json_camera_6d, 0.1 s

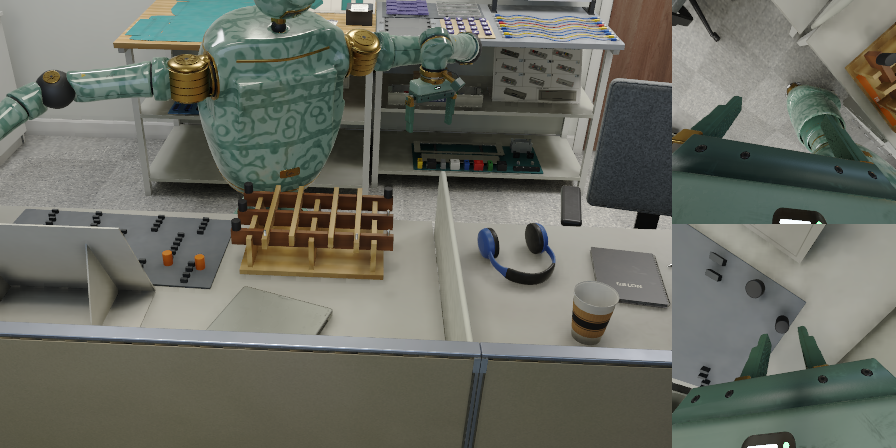R -849 41 1723, -1 85 53, -77 33 -54, 38. L 245 -265 1917, -1 85 52, -89 23 -39, 110. Base. Camera 1007, 1 -85 -52
{"right": {"position": [-0.849, 0.041, 1.723], "rotation": [0.632, 0.415, -0.654, -0.775, 0.331, -0.539], "gripper": 0.038}, "left": {"position": [0.245, -0.265, 1.917], "rotation": [0.452, 0.471, -0.758, -0.892, 0.228, -0.390], "gripper": 0.110}, "base": [0.000, 0.000, 0.000]}

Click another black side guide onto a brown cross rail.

{"right": {"position": [-0.844, 0.063, 1.733], "rotation": [0.632, 0.415, -0.654, -0.775, 0.330, -0.539], "gripper": 0.038}, "left": {"position": [0.245, -0.265, 1.917], "rotation": [0.452, 0.471, -0.758, -0.892, 0.228, -0.390], "gripper": 0.110}, "base": [0.000, 0.000, 0.000]}
